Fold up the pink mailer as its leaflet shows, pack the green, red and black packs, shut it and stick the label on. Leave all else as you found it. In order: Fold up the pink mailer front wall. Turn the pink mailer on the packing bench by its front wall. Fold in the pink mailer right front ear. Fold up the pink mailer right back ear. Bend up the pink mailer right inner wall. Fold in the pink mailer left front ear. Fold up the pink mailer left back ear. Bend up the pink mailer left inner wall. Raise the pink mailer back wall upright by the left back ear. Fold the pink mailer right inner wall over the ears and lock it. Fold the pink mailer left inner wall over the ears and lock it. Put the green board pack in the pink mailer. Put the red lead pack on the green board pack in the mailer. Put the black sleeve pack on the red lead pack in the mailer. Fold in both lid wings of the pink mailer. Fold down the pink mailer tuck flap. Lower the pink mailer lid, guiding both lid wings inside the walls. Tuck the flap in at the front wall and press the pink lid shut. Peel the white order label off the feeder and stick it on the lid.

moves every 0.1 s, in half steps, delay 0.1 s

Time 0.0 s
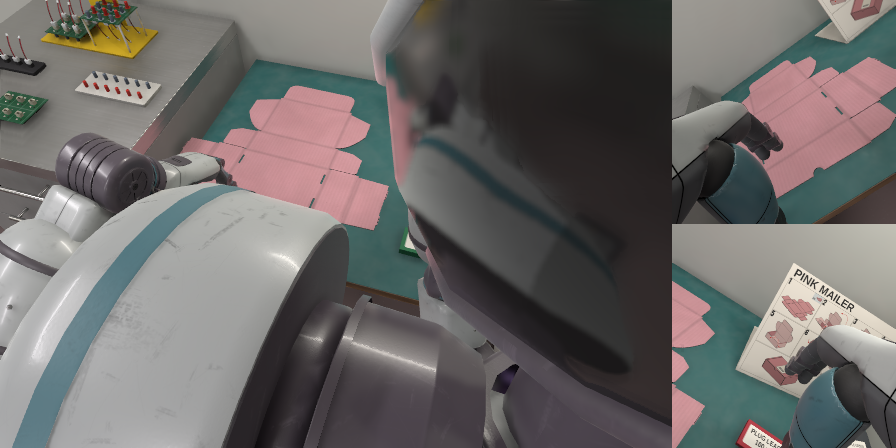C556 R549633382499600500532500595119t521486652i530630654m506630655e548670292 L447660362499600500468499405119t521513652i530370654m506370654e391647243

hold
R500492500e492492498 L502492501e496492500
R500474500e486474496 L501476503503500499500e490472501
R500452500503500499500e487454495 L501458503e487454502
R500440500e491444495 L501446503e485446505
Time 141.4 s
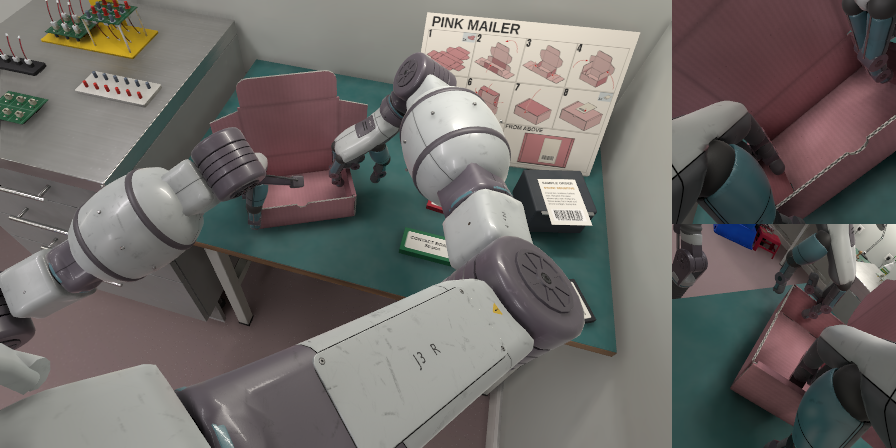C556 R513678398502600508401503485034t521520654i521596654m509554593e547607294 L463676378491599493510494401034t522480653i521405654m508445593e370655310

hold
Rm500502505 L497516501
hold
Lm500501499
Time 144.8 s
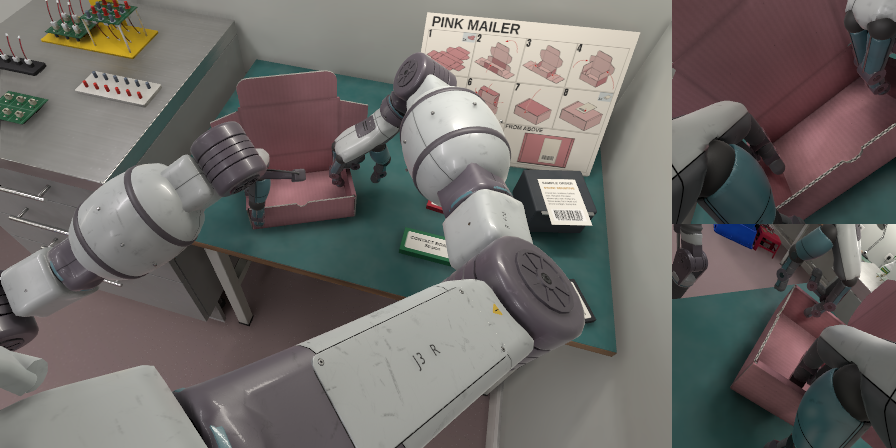C556 R513678398502600508401503485035t521520654i521596654m508554592e547607294 L465673378494600493511494401034t522480653i522404655m509445593e372655310

hold
Rt500499500 Li500501500
R503516499t500496500i500504500m500501506 L502486504t500496500i500505500
R503484499t500493500i500507500 L502454504t500493500i501508500
R502452501t500490500i500510500 L494428506500500496500t500490500i501506500
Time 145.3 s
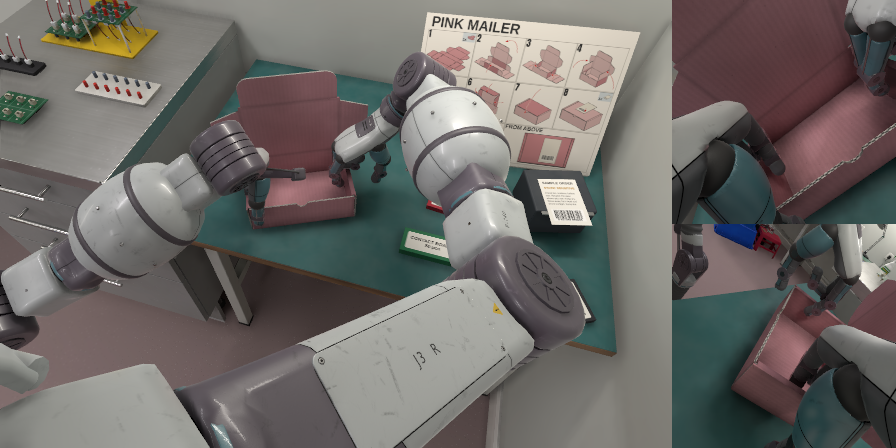C556 R513677397503600506401504486040t521517654i521600654m509555597e548607294 L465669378494600493511494401029t522477653i522409655m509446593e373654311

R500424500t500489500i500511500m500500499 L479422504502498489500t500496500i501506500
R497428489498508499500t500488500i500511500m500499496 L456434504505498480500t499497500i500505500e460504497
R496444476500520500500m500499496 L439450505506496471500t500501500i500502500e433516479
R498466468500532500500m500500497 L429462509507496465500t500492498i501508498m500500498e420524466
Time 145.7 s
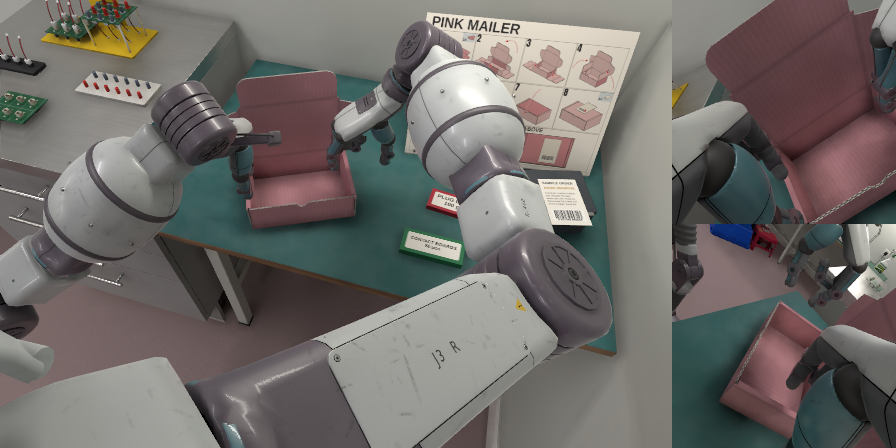C556 R514661396505600506400506492059t521504654i521613655m509554594e553602290 L458654380509600497511496401021t521472653i523415655m509446593e366655311

R499484467502536501500 L430464512508496463500t500499500i500501500m500500501e401514478
R501504463500538500500e535496434 L434470517507496465500t500498500i500502500m500500501e395506484
R502502469502538501500e534492436 L435464526507496465500t501494499i501507499m500500498e411504477
R502504469502538501500 L442466538506496466500t500499500i500499500m499500500e434506470
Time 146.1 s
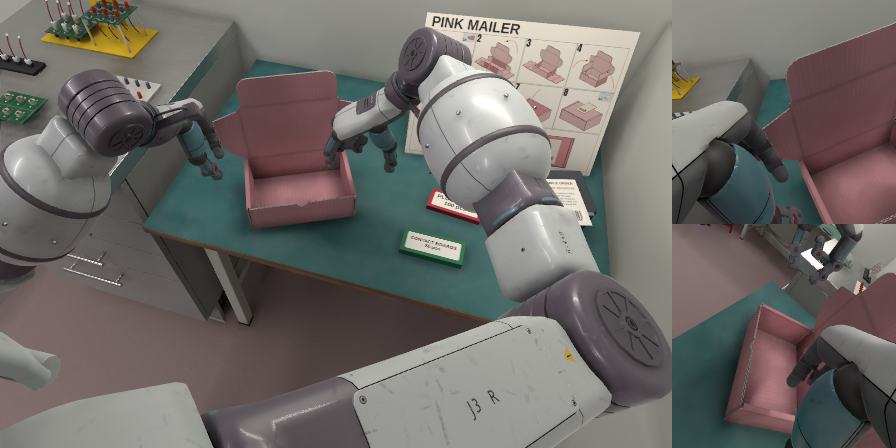C556 R514658390508600506402506520062t521502654i521614654m509555593e560600277 L445644384534594503513498401015t522468653i523419654m509446592e347657307

R503510467502538501500 L452472546507496469500m500500501e453506474
R509504470502538501500 L465474554506496474500i499494501m500500502e468502488
R510506471502536501500 L472478558504496477500
R512508472503536499500 L476478560503498479500
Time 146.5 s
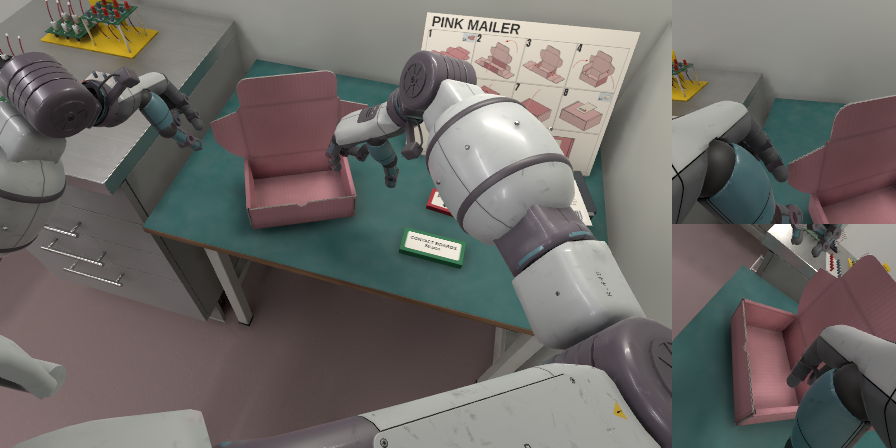C556 R515658383509599505411506546062t521502654i521614654m509555593e566598265 L438637395552585507515499401016t522468653i523416655m509446593e340657305

R513506475503538499500 L475476562506498478500
R513504475502538501500 L480484544505498484500
R515506474502536501500 L490496520502498492500
R519504476503536499500
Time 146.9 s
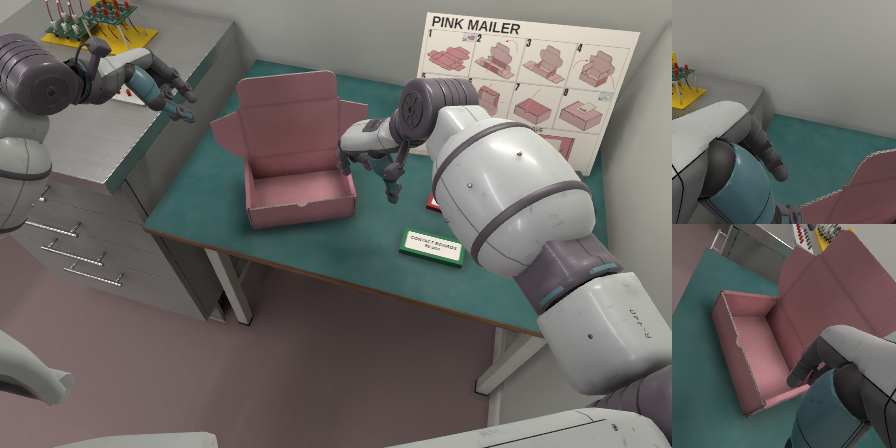C556 R518659378511599503427506568062t521502654i521614654m509555593e570595255 L435633404561578510516500401016t522468653i523416655m509446593e338657306

R521506477503538499500
R521504480503538499500
R523504481503538499500
R524504484503538499500
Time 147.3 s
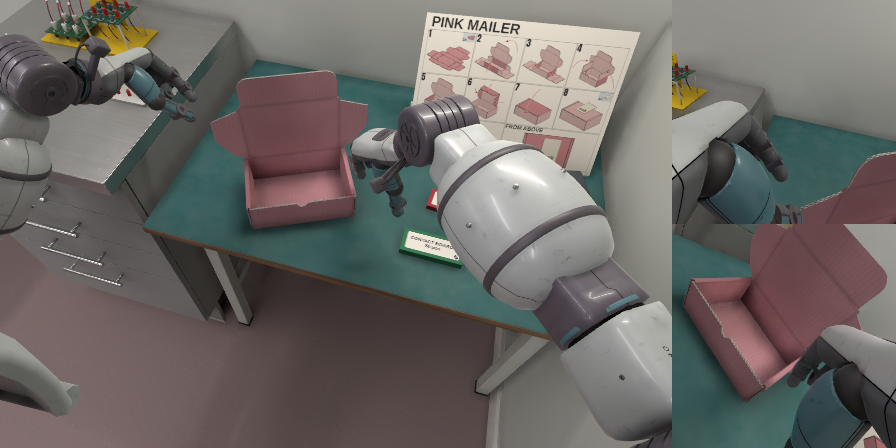C556 R522659374512599502449505586062t521502654i521614654m509555593e572592247 L435633404561578510516500401016t522468653i523416655m509446593e338657305

R526504483503536499500
R528504484503536499500
R530504485503538499500
R530504485503538499500
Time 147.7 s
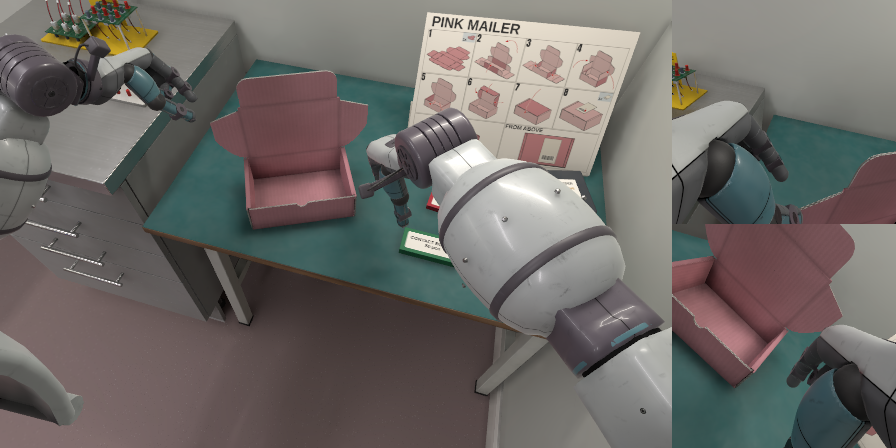C556 R528659371513599501474503597062t521502654i521614654m509555593e573590241 L435633404561578510516500401016t522468653i523416655m509446593e338657305

R531506484501538498500
R533508485501538498500
R533510485501538498500
R535514484503538499500
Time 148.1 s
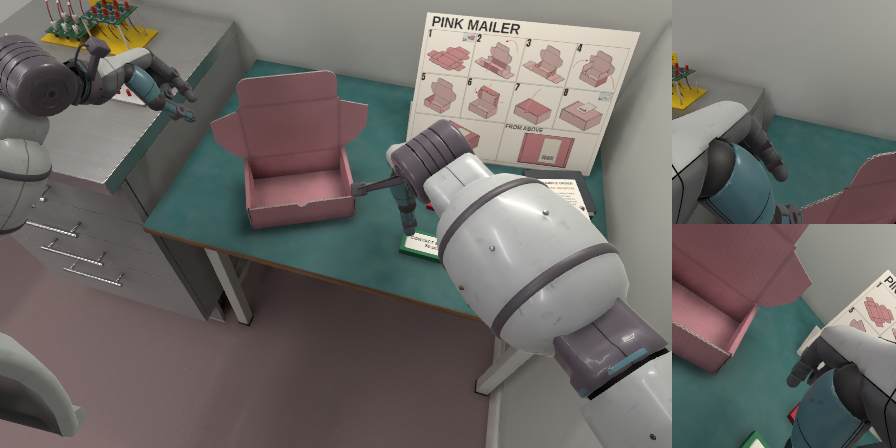C556 R535660367513599498502502600062t521502654i521614654m509555593e573590237 L435633404561578510516500401016t522468653i523416655m509446593e338657305

R539518481503536499500
R541534478501532498500
R547546477501528498500
R546560478501518498500e498502485
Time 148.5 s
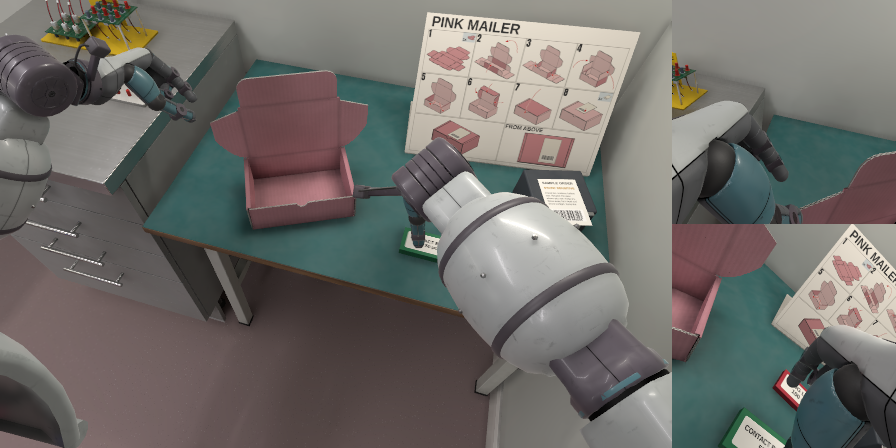C556 R544666363512599496526500597062t521502654i521614654m509555593e573591234 L435633404561578510516500401016t522468653i523416655m509446593e338657305

R543566479
R530552485
R512530491
hold
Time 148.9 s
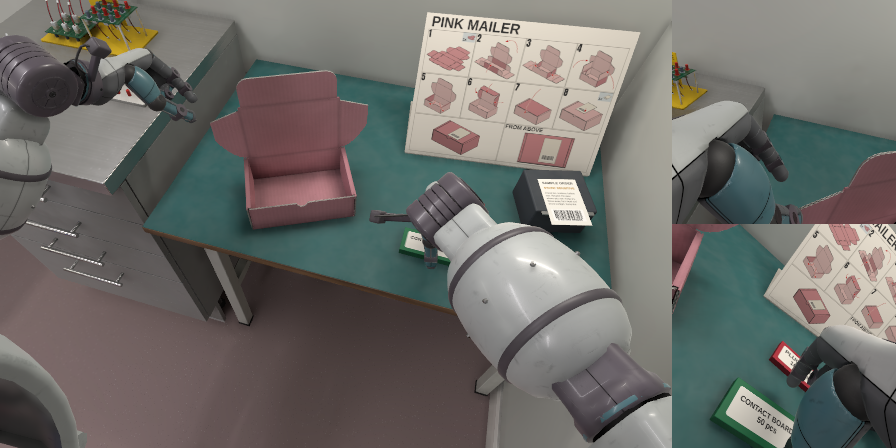C556 R550677360513599496529500596062t521502654i521614654m509555593e572592231 L435633404561578510516500401016t522468653i523416655m509446593e338657305

hold
hold
hold
R500500500
R500496500 L499498497
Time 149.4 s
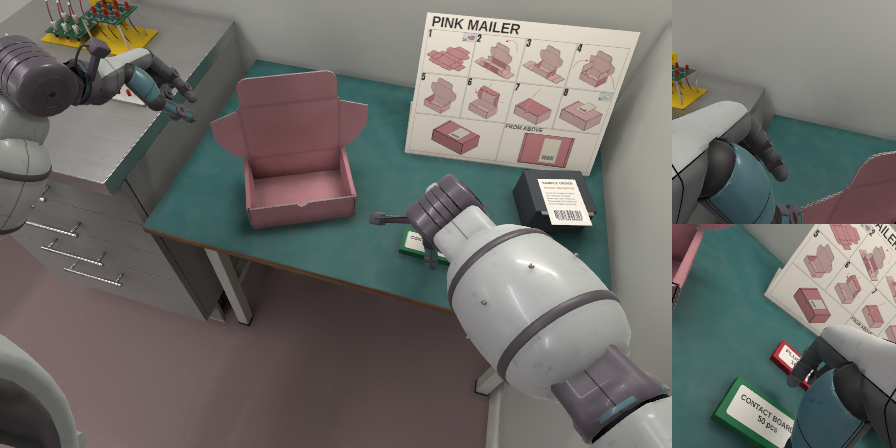C556 R550677360513599496529500596062t521502654i521614654m509555593e572592231 L435633404561578510516500401016t522468653i523416655m509446593e338656305

R498492499 L499494497
hold
hold
hold
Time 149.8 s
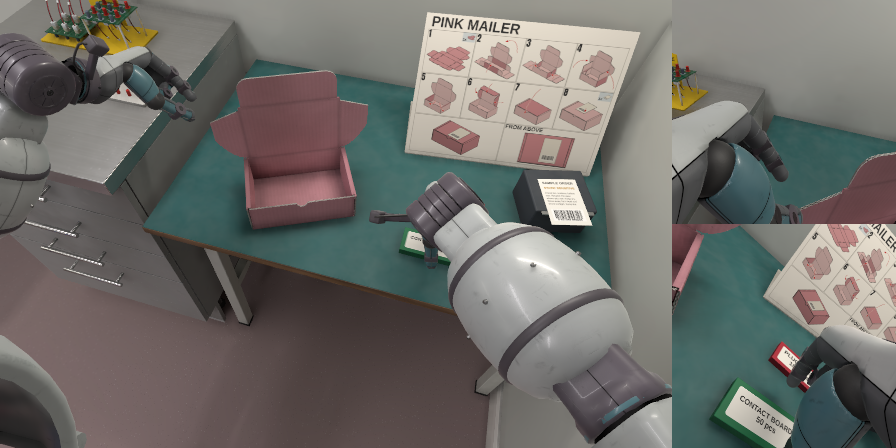C556 R550675360513599496529500596062t521502654i521614654m509555593e573591231 L435632404561578510516500401016t522468653i523416655m509446593e338656305

hold
R497514501i500498500
R496528502t500503500i500495500
R496534502t500507500i500491500
R499526502t500510500i500490500
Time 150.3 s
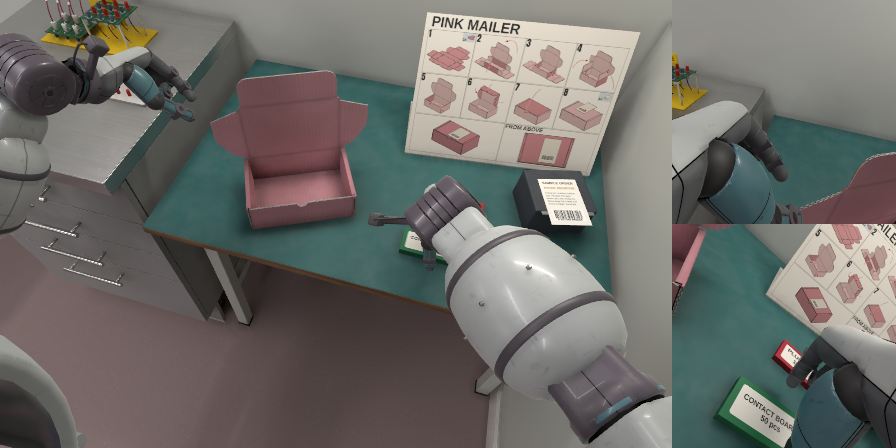C556 R549679360513599496529500596059t521503654i521610654m509555593e571594232 L435633404561578510516500401016t522468653i523416655m509446593e338656305

R498524499t500510500i500489500
R500522500t500509500i500489500
R500514500t501509500i501489500
Rt500509499i501489500
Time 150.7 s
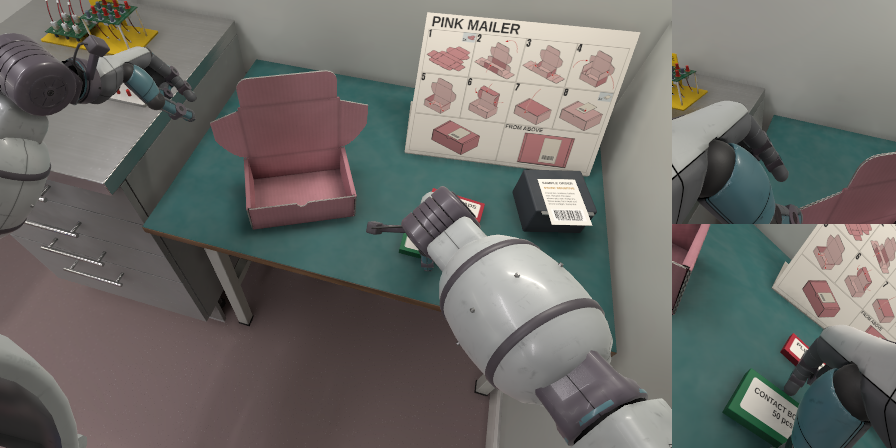C556 R549684360513599496529500596040t521515654i521597655m509555593e570597232 L435632404561578510516500401016t522468653i523416655m509446593e338656305

R500502500t500509500i500502500
R500502500t500499500i500499500
Rt500501500i500496500m500500499
Rt501504499i501490499m500499496
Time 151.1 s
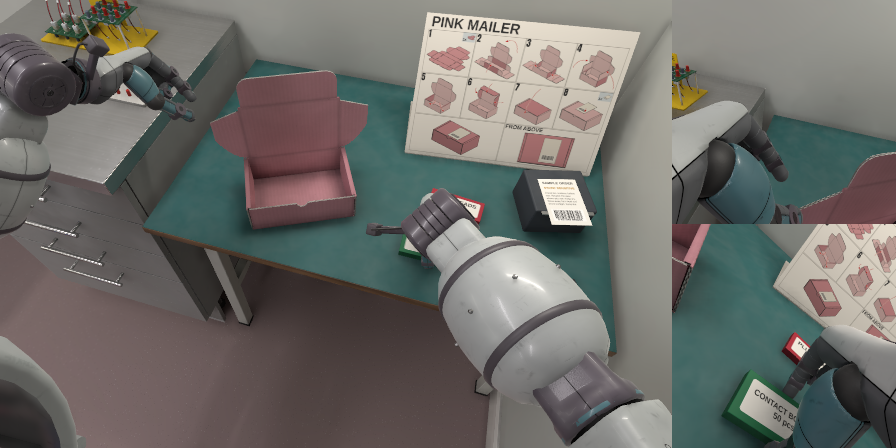C556 R549684360513599496529500596034t521519654i522594655m509555593e570597232 L435632404561578510516500401016t522468653i523416655m509446593e338656305

Rt501508499i501490499 L500500500
Rm500500496
Rt501512499i501490499m500500496
Rm500500496
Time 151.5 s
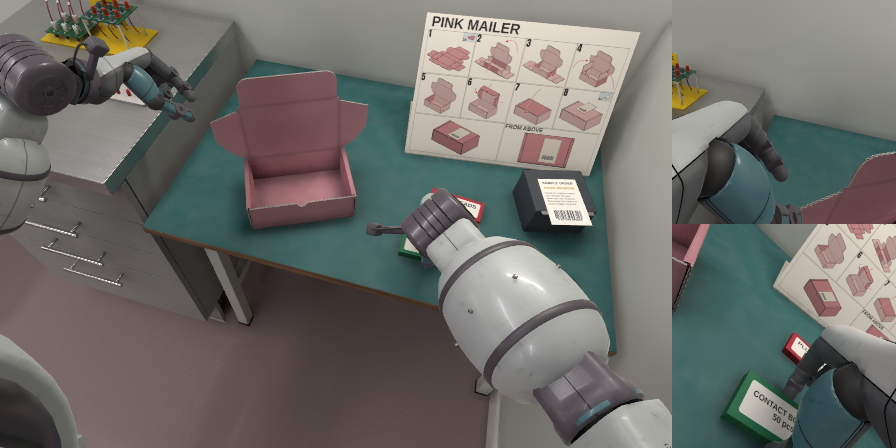C556 R549684360513599496529500596033t521519653i522591655m509554588e570597232 L435633404561578510516500401016t522468653i523416655m509446593e338656305

R500498500m500500496
R500476500500498500500t501510499m500500496
R500448500500492500500
R498418503500482500500m500500496
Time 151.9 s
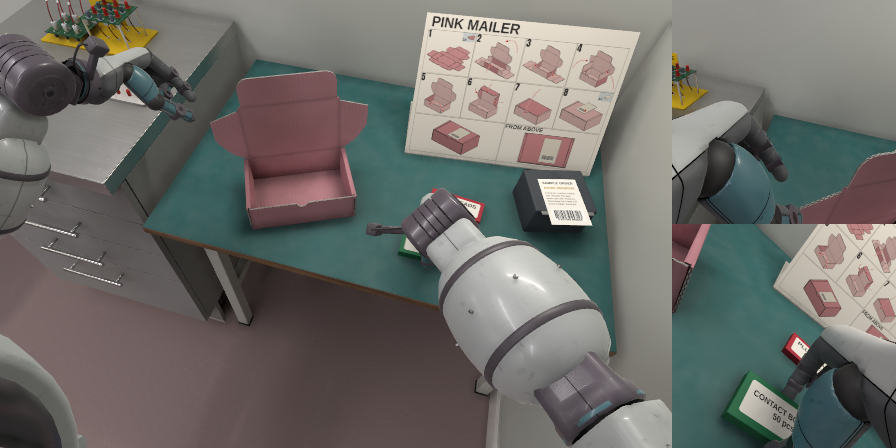C556 R549681360513599497527500596032t521520653i522591655m509554583e572593231 L435633404561578510516500401016t522468653i523416655m509446593e338656305

R492408502500474500500
R481416508500466500500
R471434513499462502500m500502498
R464456518499460502500
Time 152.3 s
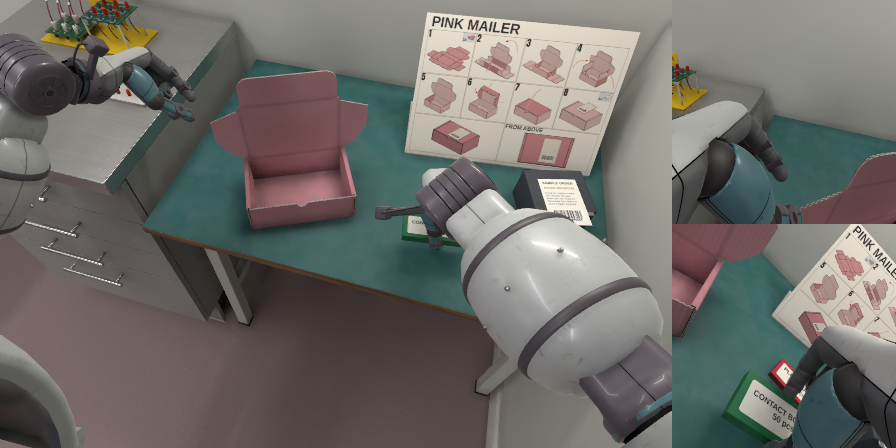C556 R546664361514599499507500600032t521520653i522591655m509554580e576582230 L435632404561578510516500401016t522468653i523416655m509446593e338656305

R459470522499460502500
R454484522500460500500
R452490522500460500500
R449496523499460502500
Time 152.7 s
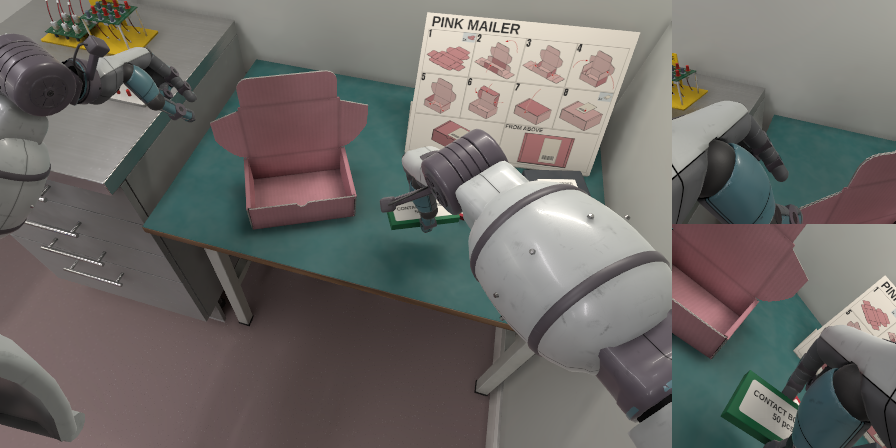C556 R538658366514599503478500598033t521520653i522591655m509556578e576583234 L435633404561578510516500401016t522468653i523416655m509446593e338656305

R450498526499460502500
R451500527499462502500
R451500524500462500500
R451500524500460500500
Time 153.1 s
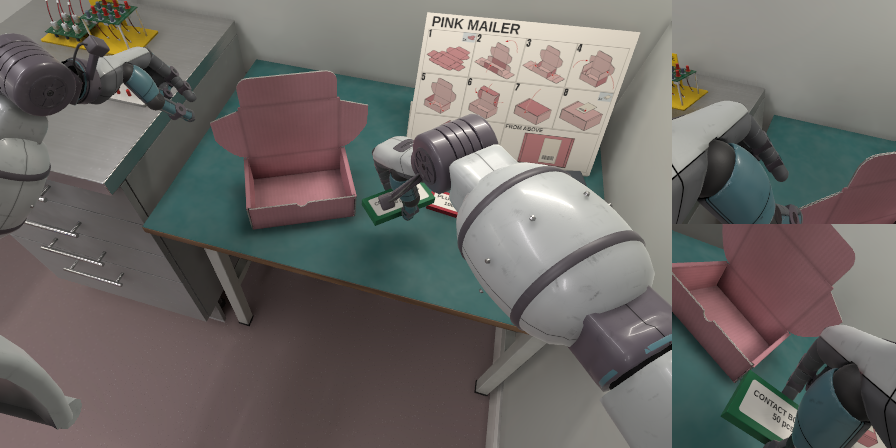C556 R527658371512599506451500587033t521520653i522591655m509556578e574588242 L435633404561578510516500401016t522468653i523416655m509446593e338656305

R449500523500460500500e489520545
R448502525499460502500
R450502526499460502500
R451502524500460500500
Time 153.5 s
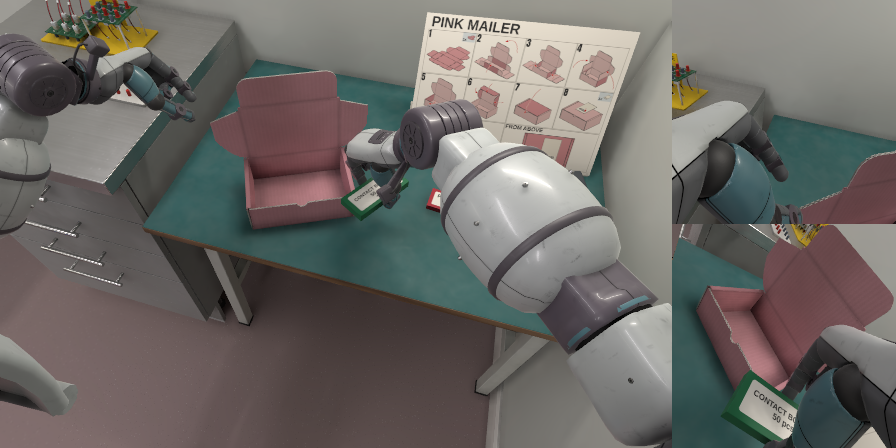C556 R516658376510599510428500569033t521520653i522591655m509556578e571593251 L435633404561578510516500401016t522468653i523416655m509446593e338657305

R451502524500462500500
R451504524500462500500
R450506526500460500500
R450508526500460500500
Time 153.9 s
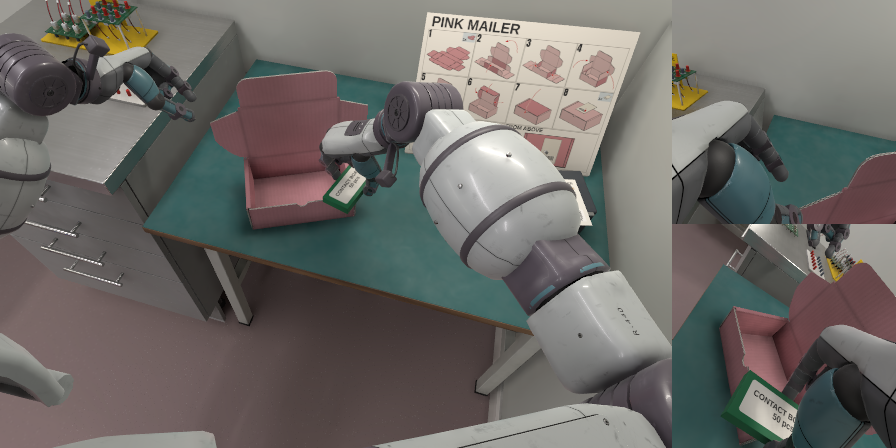C556 R506659381507599513411500546033t521520653i522591655m509556578e566599263 L435632404561578510516500401016t522468653i523416655m509446593e338657305

R451506527498460499500
R452506525498462499500
R451506524500462500500
R451508524500460500500
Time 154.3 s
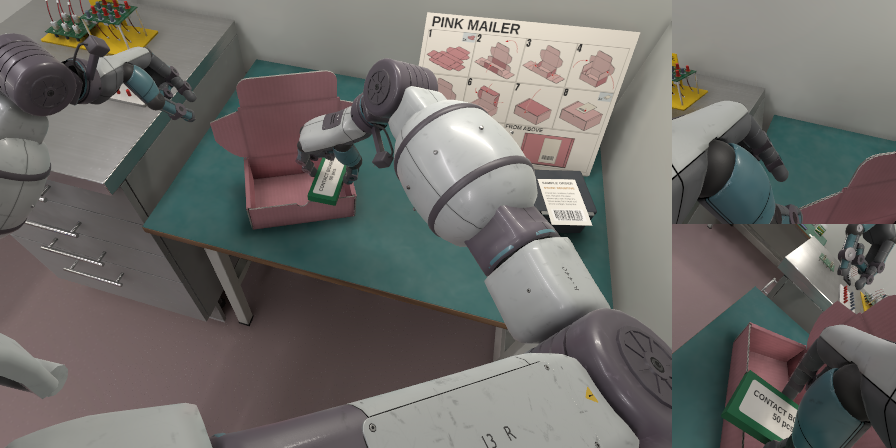C556 R496660387503599514402500519033t521520653i522591655m509556578e559604276 L435632404561579510516500401016t522468653i523416655m509446593e338657305

R450508526498460499500
R451506527498462499500e460506571
R453508523498464499500e462502563
R470504515500476500500
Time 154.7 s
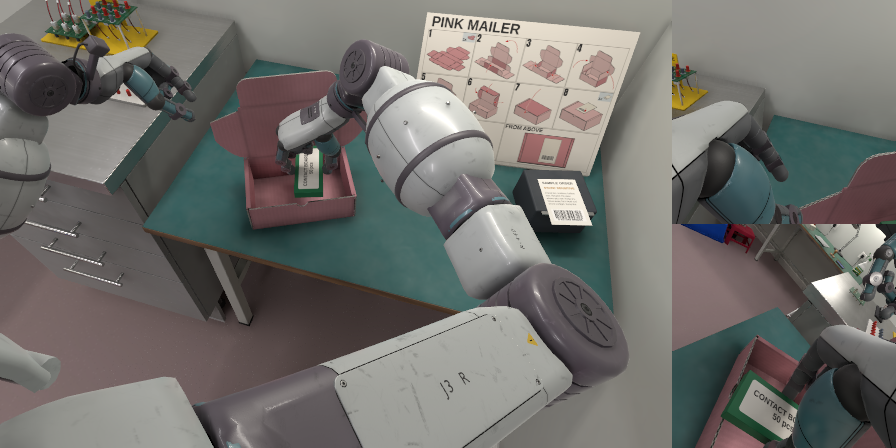C556 R485662392499599514400500490033t521520653i522591655m509556578e551606290 L435633404561579510516500401016t522468653i523416655m509446593e338657305

hold
hold
hold
hold
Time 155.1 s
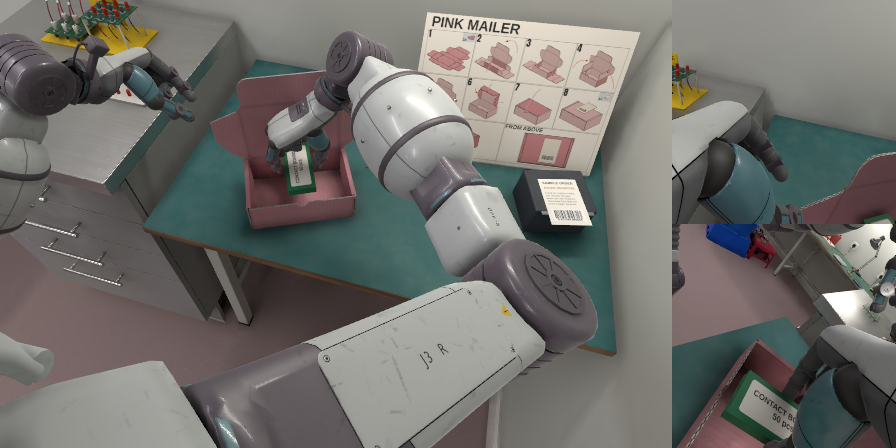C556 R482662393497599514402500483033t521520653i522591655m509556578e549606292 L435632404561578510516500401016t522468653i523416655m509446593e338657305

hold
R501512503
R505526503
R504544500
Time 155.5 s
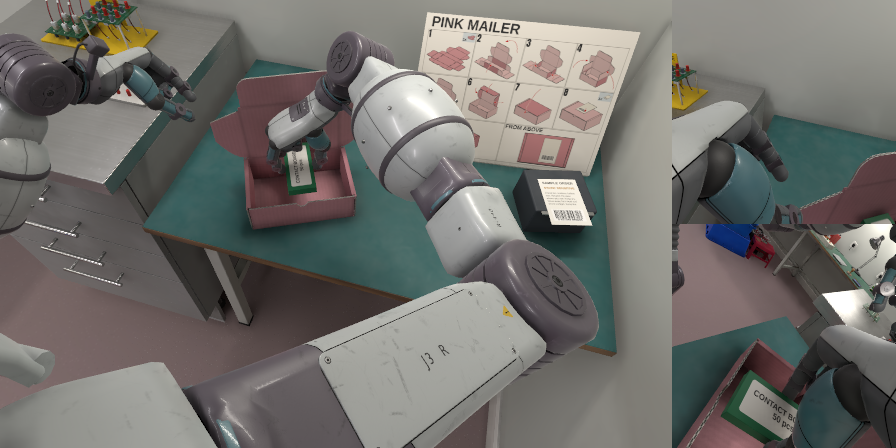C556 R483664393498599514401500483033t521520653i522591655m509556578e549607292 L435632404561578510516500401016t522468653i523416655m509446593e338657305

R502554501t500510499
R500560500
R499558502
R499550502
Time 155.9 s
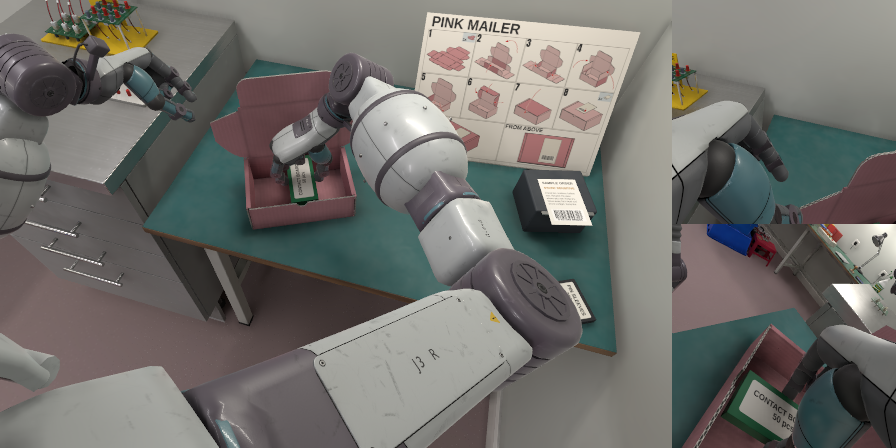C556 R483675394497599513401500483033t521520653i522591655m509556578e546611291 L435633404561578510516500401016t522468653i523416655m509446593e338657305

R498538503
R500526504
R501522503
R500514500
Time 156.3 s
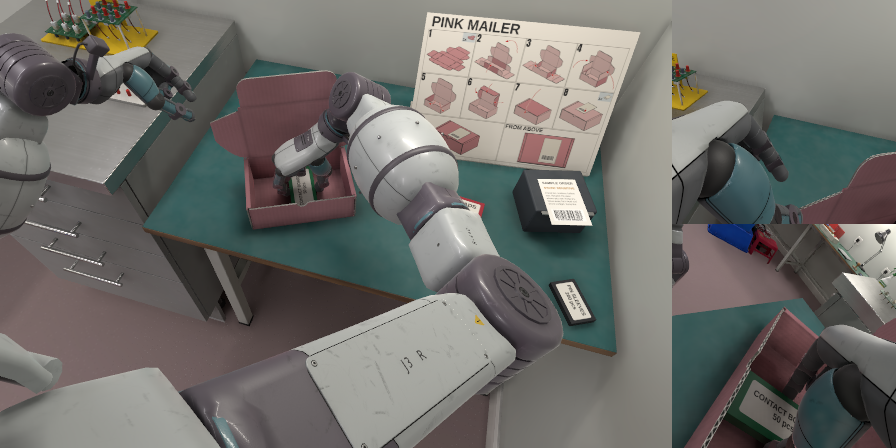C556 R483683394497599514401500483033t521520653i522591655m509556578e543614292 L435632404561578510516500401016t522468653i523416655m509446593e338656305

hold
hold
hold
hold
Rt500509499
